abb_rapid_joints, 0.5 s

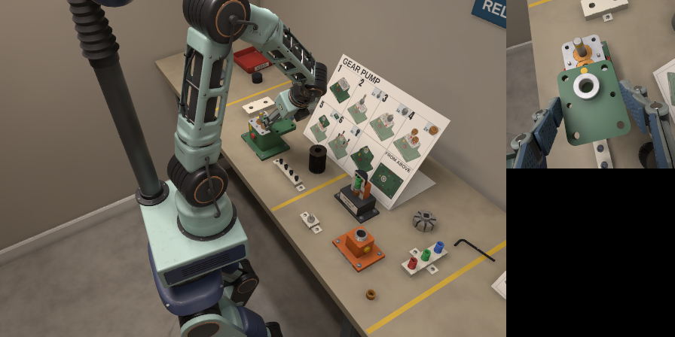R joints -12 11 4 130 51 46 60, 343 255 1024, -8 57 -82, 99 12 -1, 75. Torso joints 383. Base. Camera -48 -648 1805, 22 67 -71, 93 -37 -6
MoveAbsJ [-12.3,11.0,3.8,130.2,51.0,46.0,60.3], vmax, fine, tool0;
g_MoveTo 75.0;
Set_torso [382.7];
Set_base [0.0,0.0,0.0];

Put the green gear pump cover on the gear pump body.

MoveAbsJ [-18.4,12.8,8.2,128.5,54.3,39.8,66.0], vmax, fine, tool0;
g_MoveTo 60.1;
Set_base [-0.2,0.1,0.0];
